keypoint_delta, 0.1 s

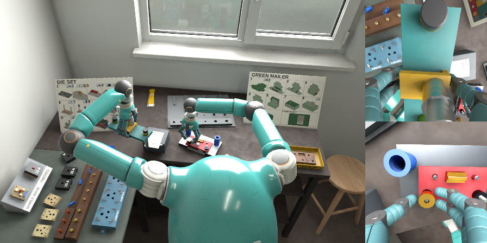R 47 1168 1080, 0 100 -1, 92 0 -38, 30, tips 0 -25 145, 12 23 146, -12 23 147. L -236 990 977, 0 100 0, 44 0 90, 65, tips 0 41 145, 12 -41 146, -12 -41 146. Base. Camera 1979, 1 69 72, 100 -1 0

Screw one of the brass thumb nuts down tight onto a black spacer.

R501500499507499498491499504t500504500i500496500m500495499 L501495499493500488506500514t500454482i500540489m500541487 B500500500
